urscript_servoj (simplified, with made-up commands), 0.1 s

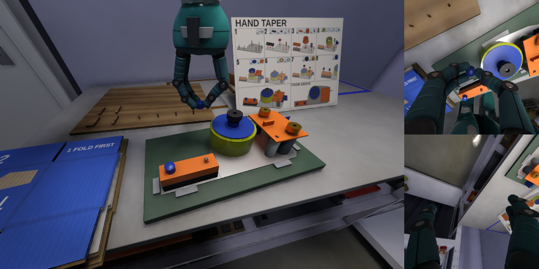R joints 96 86 -66 141 93 -91 8, 344 -250 275, 32 -12 -94, 35 94 0, 126, tips 0 -75 146, 12 74 147, -12 74 147. L joints 89 60 -83 111 -89 78 -8, 415 166 127, 0 0 -100, 22 -98 0, 8, tips 0 13 145, 12 -12 146, -12 -12 146. Torso joints 488. Base. Head 28 40. Camera 183 40 255, 68 36 -64, 47 -88 0
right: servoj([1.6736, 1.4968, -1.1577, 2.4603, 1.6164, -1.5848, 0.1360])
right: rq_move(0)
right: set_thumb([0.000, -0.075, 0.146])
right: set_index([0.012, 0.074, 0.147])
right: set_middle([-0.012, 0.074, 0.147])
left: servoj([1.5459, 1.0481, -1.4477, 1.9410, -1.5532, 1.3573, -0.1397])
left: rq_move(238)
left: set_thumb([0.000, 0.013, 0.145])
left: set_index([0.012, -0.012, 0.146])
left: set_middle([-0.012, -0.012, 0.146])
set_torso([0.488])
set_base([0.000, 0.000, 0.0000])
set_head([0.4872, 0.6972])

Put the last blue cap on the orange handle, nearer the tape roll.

right: servoj([1.6738, 1.4977, -1.1574, 2.4606, 1.6164, -1.5845, 0.1355])
left: servoj([1.5875, 1.0158, -1.4487, 2.0937, -1.5496, 1.3642, -0.0182])
left: rq_move(255)
left: set_thumb([0.000, 0.008, 0.142])
left: set_index([0.012, -0.007, 0.145])
left: set_middle([-0.012, -0.008, 0.144])
set_head([0.4872, 0.6956])
